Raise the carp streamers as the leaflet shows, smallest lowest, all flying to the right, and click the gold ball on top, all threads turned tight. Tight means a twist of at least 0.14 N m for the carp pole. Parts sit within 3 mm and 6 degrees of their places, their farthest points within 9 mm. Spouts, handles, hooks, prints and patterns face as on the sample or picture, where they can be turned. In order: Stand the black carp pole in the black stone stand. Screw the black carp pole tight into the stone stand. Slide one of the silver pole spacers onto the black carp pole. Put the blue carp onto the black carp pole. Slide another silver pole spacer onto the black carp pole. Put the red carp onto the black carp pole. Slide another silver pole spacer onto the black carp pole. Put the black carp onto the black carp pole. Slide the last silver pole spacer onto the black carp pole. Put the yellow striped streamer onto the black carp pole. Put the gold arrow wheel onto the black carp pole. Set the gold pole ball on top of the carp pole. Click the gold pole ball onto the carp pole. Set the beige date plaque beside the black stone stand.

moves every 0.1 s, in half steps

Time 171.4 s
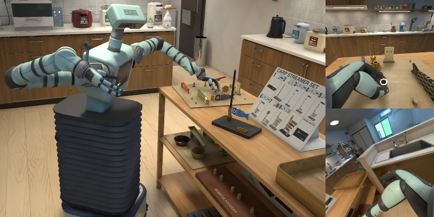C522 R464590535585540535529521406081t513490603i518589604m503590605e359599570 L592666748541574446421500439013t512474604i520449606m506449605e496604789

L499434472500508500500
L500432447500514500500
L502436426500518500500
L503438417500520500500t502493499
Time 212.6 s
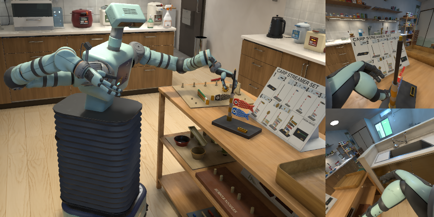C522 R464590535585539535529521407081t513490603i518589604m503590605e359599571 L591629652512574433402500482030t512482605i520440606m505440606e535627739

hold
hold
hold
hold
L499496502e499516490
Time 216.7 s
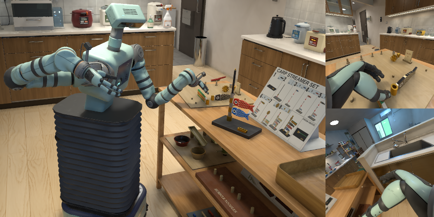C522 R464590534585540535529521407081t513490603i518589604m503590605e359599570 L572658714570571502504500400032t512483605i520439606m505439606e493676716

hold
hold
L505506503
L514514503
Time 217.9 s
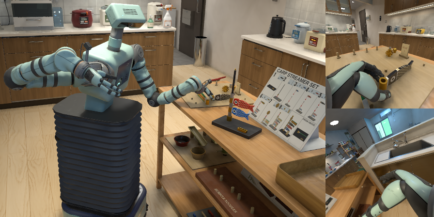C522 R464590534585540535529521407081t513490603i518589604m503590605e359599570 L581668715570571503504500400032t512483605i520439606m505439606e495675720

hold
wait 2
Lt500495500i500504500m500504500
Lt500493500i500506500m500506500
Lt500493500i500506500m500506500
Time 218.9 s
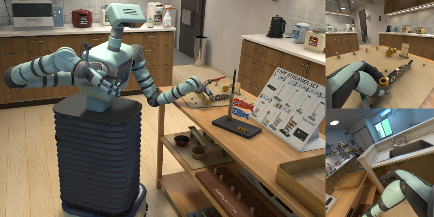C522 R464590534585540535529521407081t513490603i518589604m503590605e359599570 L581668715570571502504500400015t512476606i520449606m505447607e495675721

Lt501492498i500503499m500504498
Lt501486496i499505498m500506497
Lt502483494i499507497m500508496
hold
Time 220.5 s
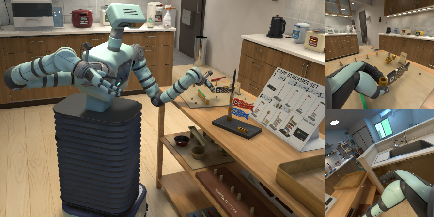C522 R464590534585540535529521407081t513490603i518589604m503590605e359599571 L581655715570571502503500400012t513473604i520449605m504448605e500673716

hold
hold
L501490494500504500500
L505482482501508498500
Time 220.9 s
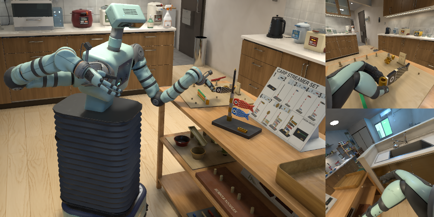C522 R464590534585540535529521407081t513490603i518589604m503590605e359599571 L581654713571571501501500400012t513473604i520448605m504448605e501672716

L510468466501512498500
L513456452499518497500
L516444438498524495500e535474478
L521436429498528495500e541468479
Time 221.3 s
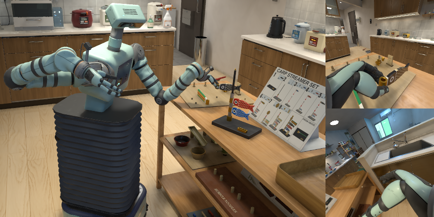C522 R464590534585540535529521407081t513490603i518589604m503590605e359599571 L585644701572569490486500401012t514473604i520448605m504448605e506669711

L523432430499530493500t500478492e541464479
L524430433499530490500e540464481
L523428435497532489500e542460487
L524426436496534491500e542458491
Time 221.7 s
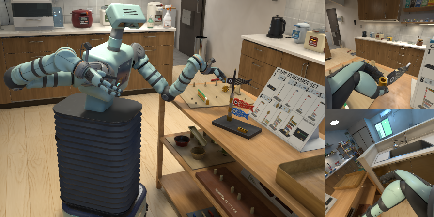C522 R464590534585540535529521407081t513490603i518589604m503590605e359599571 L591629685571565473464501407012t512473605i520449605m504448605e515660707

L522426439496534491500e541456493
L520426443495534488500e539456496
L519426444495536488500e537456500
L517426445494536490500e534452501
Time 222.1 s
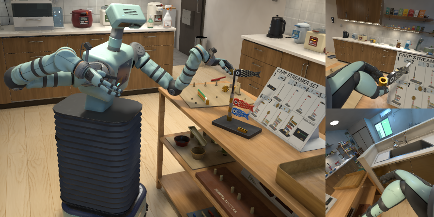C522 R464590534585540535529521407081t513490603i518589604m503590605e359599571 L595615672567559456444502417012t512474605i520449605m504448605e524650705

L511428447495536493500e531452497
L505430446497536494500e529452493
L495432442499536497500e525450484
L485436441504534500500e521450475
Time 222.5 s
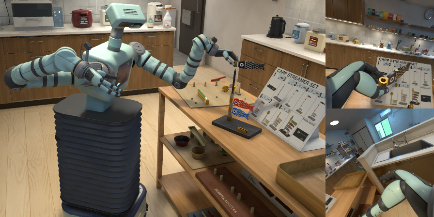C522 R464590534585540535529521406081t513490603i518589604m503590605e359599571 L596598656552557437422503438012t512474605i520449605m504448605e530639702

L475450447508528502500e511456467
L470464456511522504500e505464466
L475474468510514503500e504472477
L483484481505508503500e505482491
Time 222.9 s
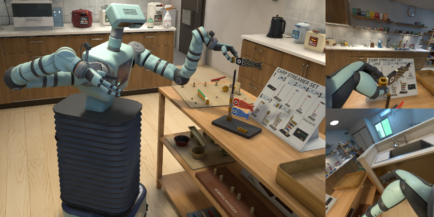C522 R464590534585539535529521407081t513490603i518589604m503590605e359599571 L590592647542563435414505450012t512474605i520449605m504448605e532631696

L491492495
L496496503
hold
hold
L504504493
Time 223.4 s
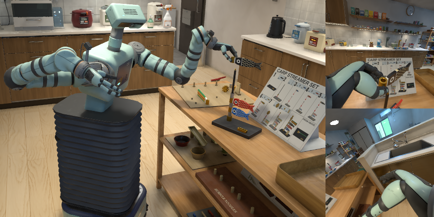C522 R464590534585540535529521407081t513490603i518589604m503590605e359599571 L589592646541564435413505451012t512474605i520449605m504448605e532630695

L510512485497500501500m500510496
L513518484496500503500
L512522486496500503500
L507522492
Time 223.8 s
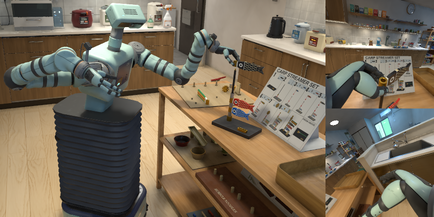C522 R464590534585540535529521407081t513490603i518589604m503590605e359599571 L592596642540563434413503451012t512473605i520449605m504448605e532631696

L500520500
L496520503
L498520503
L499522502
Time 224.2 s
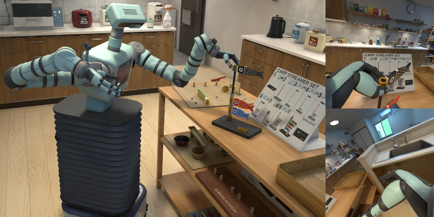C522 R464590534585540535529521407081t513490603i518589604m503590605e359599571 L593601642540563433413503451012t512473605i520449605m504448605e531635697

L499528502500502500500e497518517
L498544503500504500500e494528527
L498564503499504502500e487540532
L498576503500506500500
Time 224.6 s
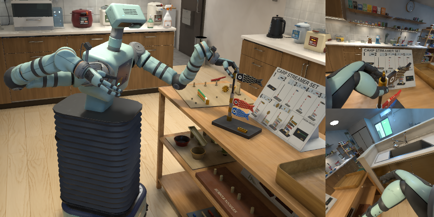C522 R464590534585540535529521407081t513490603i518589604m503590605e359599571 L593612642538563433412502452012t512473605i520449605m505448605e529641702

L498578503500506500500
L498564503t503478491
L499544502500502500500
L499528502
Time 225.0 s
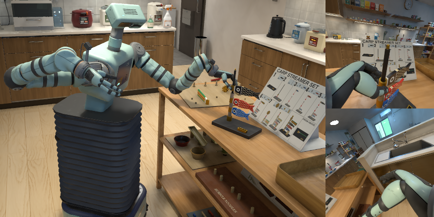C522 R464590534585540535529521407081t513490603i518589604m503590605e359599571 L593626642536564432411502455012t512473605i520449605m505448605e525649708

L498518503498502499500
L498508503
hold
hold
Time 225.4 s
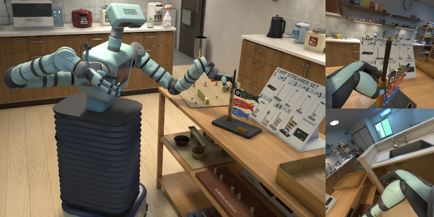C522 R464590534585540535529521407081t513490603i518589604m503590605e359599571 L593630642536563431410502456012t513473604i520449605m505448605e524651710

hold
hold
L499496502500502500500
hold
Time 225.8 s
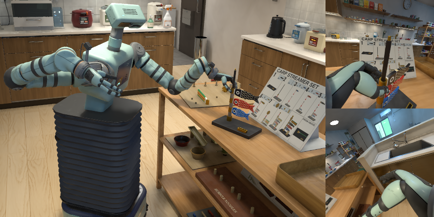C522 R464590534585540535529521407081t513490603i518589604m503590605e359599571 L593630642535563431410502457012t513473604i520449605m505448605e524651710

hold
Lt501483494i498509497m500508497
Lt500494498i499503499m500503499
Lt500501500i500499500m500499500
Lt500501500i500499500m500499500
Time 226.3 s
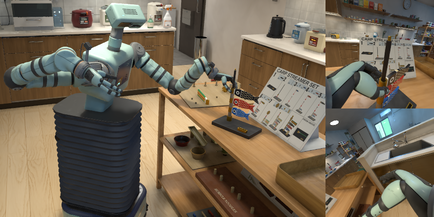C522 R464590534585540535529521407081t513490603i518589604m503590605e359599571 L593630642535563431410502457016t513475605i520447605m505446605e524651710

Lt500501500i500498500m500498500
Lt500502500i500498500m500498500
Lt500505500i500495500m500495500
L498498503
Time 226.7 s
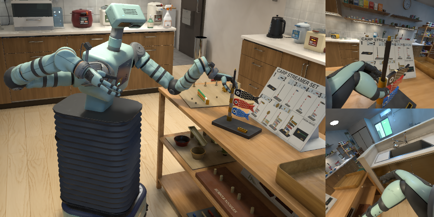C522 R464590534585540535529521407081t513490603i518589604m503590605e359599571 L593630642535563431410502457023t513478605i520444605m505443606e524651710

Lt500503500m501498500
hold
L498496503t500502500i500498500m501499500
L494492510t500503500i500497500m500497500
L489486519i500497500e502498513
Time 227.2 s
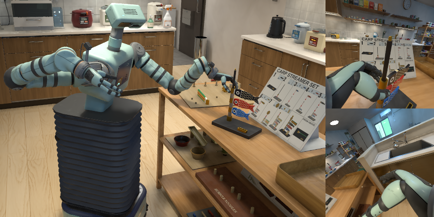C522 R464590534585540535529521407081t513490603i518589604m503590605e359599571 L592629642535563431410502457027t512481605i520441605m506441606e524651710

L484476532e502500517
L480470544
L483474539
L488482525
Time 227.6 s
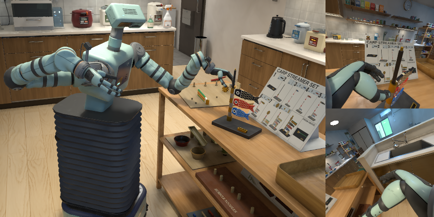C522 R464590534585540535529521407081t513490603i518589604m503590605e359599571 L589624650535563431410502457032t512483605i520439605m505438606e524652713

L493490512
hold
hold
hold
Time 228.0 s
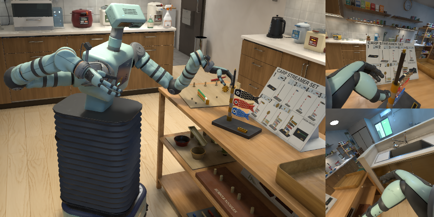C522 R464590534585540535529521407081t513490603i518589604m503590605e359599571 L588623651535563431410502457032t512483605i520438605m505438606e524652714

L505498516t500499500i500501500m500501500
L512500532502498501500
L523504554503494502500
L533506576503490502500e503498543
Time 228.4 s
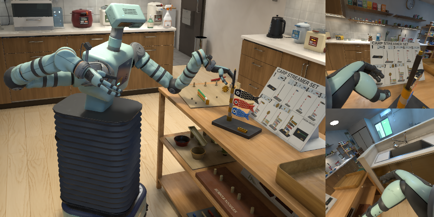C522 R464590534585539535529521407081t513490603i518589604m503590605e359599571 L592625660536565433411502454030t513482605i520439605m505439606e524652717

L539510590503488502500e502498554
L542512597503488502500e498498556
L540516598503488502500e494500556
L537518598503488502500
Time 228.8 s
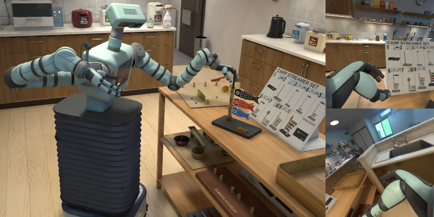C522 R464590534585540535529521407081t513490603i518589604m503590605e359599571 L600628678540567437415502447030t513482605i520439605m505439606e524652729

L534522599501490503500
L531524600501490503500
L529526601502490501500
L527528600500490500500
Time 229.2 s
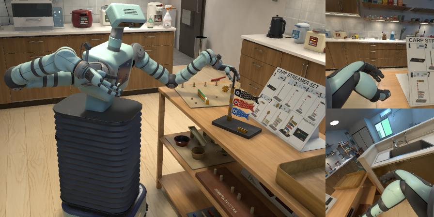C522 R464590534585539535529521407081t513490603i518589604m503590605e359599571 L609634703544568441420501441030t513482605i520439605m505439606e520652741

L524528600500492500500
L522528601500492500500e477496554
L517530601
L514530602500494500500
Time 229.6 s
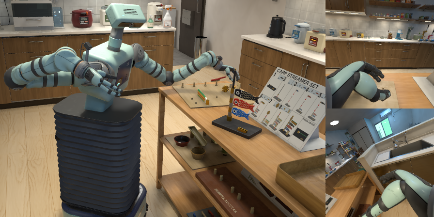C522 R464590535585540535529521407081t513490603i518589604m503590605e359599571 L614642725546568443422500437030t513482605i520439605m505439606e515652753

L512530603
L509530603501496498500
L506530604499498497500
L504528603
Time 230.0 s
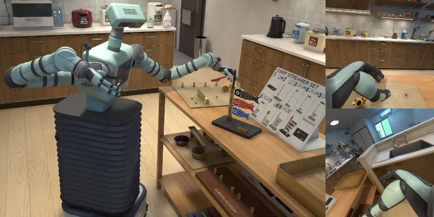C522 R464590535585540535529521407081t513490603i518589604m503590605e359599570 L616649748548567444424501436030t513482605i520439605m505439606e509651761

L500526603
L497526604498500499500
L497524604
L495522605498502499500
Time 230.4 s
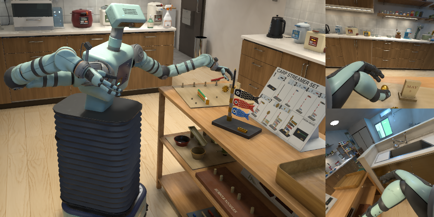C522 R464590535585540535529521407081t513490603i518589604m503590605e359599570 L616655771548566442423500436030t513482605i520439605m505439606e506647768

L493518599498504499500
L493516590
L493512567501502498500
L494506540
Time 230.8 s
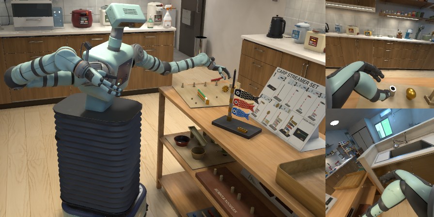C522 R464590535585540535529521406081t513490603i518589604m503590605e359599570 L614659789547565440421500438030t513482605i520439605m505439606e508641771

L497500519502500501500
hold
hold
hold
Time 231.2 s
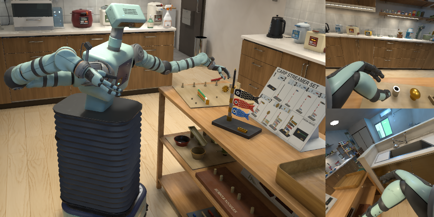C522 R464590535585540535529521406081t513490603i518589604m503590605e359599570 L614659790547566441421500438030t513482605i520439605m505439606e509640771

hold
hold
L499496497
hold
hold
